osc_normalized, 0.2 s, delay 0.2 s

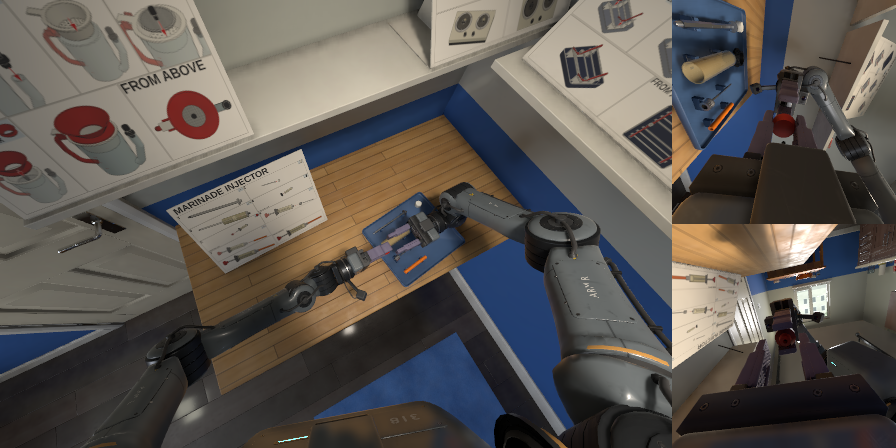R 395 -219 170, -31 95 -3, -95 -31 0, 42. L 381 -183 169, 31 -95 -3, 0 -3 100, 30. Base. Head -9 69. Camera 215 -8 873, 36 -5 -93, -15 -99 0

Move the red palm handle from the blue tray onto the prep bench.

[0.051, -0.111, -0.033, -0.208, -0.067, -0.001, -0.33, -0.049, 0.037, -0.056, 0.238, -0.020, -0.022, 0.99, 0.000, 0.000, 0.000, 0.000, 0.000]
